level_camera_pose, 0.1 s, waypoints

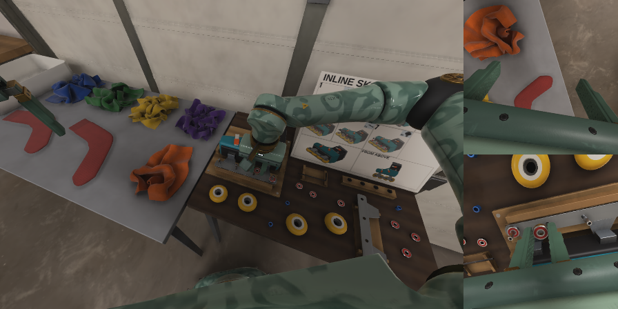R 79 429 268, 1 100 0, -94 1 34, 21. L -366 208 182, 0 100 0, -81 0 -59, 110. Base. Camera 1316, 0 80 61, 100 0 0
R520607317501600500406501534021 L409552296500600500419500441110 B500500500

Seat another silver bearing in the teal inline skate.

R519608319501600501406501534000
